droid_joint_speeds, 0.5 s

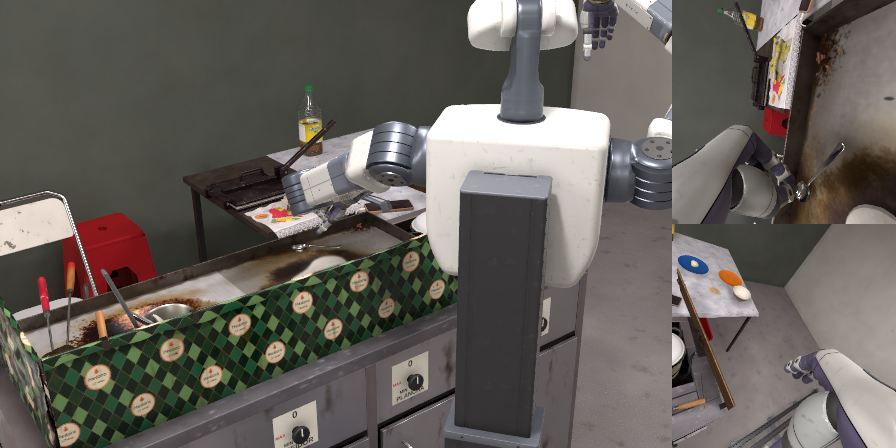R joints 109 20 -70 72 -110 97 -132, 642 -82 800, 0 0 -100, 100 0 0, 96, tips 15 -12 123, 21 106 124, 4 106 125, -13 107 122, -28 104 102. L joints 44 49 -56 63 14 -66 41, 597 577 297, -25 52 -82, -90 -43 0, 0, tips 14 -39 124, 17 -51 126, 7 -44 68, -10 -41 60, -22 -40 55. Torso joints 834. Base. Camera -1330 -143 1236, 86 30 -41, 31 -95 -4

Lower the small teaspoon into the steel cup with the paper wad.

[0.00, 0.00, 0.00, 0.00, 0.00, 0.00, 0.00, 0.00, 0.000, 0.000, 0.000, 0.000, 0.000, 0.000, 0.000, 0.000, 0.000, 0.000, 0.000, 0.000, 0.000, 0.000, 0.000, -0.09, 0.13, 0.14, -0.01, 0.29, 0.29, -0.05, 1.00, 0.002, -0.004, 0.000, 0.001, 0.002, -0.001, 0.000, 0.000, -0.001, 0.000, 0.000, -0.003, 0.001, -0.001, 0.000, 0.000, 0.000, 0.000, 0.000]
